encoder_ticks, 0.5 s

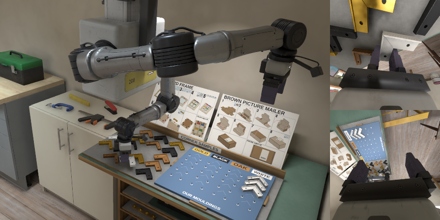R joints 108 14 -93 73 -73 96 -121, 583 -35 589, 0 0 -100, 0 -100 0, 94. L joints -6 26 -95 117 -8 -91 140, -30 44 57, 0 0 -100, 71 -70 0, 25. Torso joints 623. Base. Camera 732 -906 902, -46 78 -43, 84 53 7
3281,2211,987,2878,1213,3146,672,94,1982,2342,963,3377,1958,1009,3639,25,623,0,0,2048

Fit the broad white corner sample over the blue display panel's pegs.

3281,2211,987,2878,1213,3146,672,94,2074,2384,1048,3479,2087,952,3570,0,623,0,0,2048
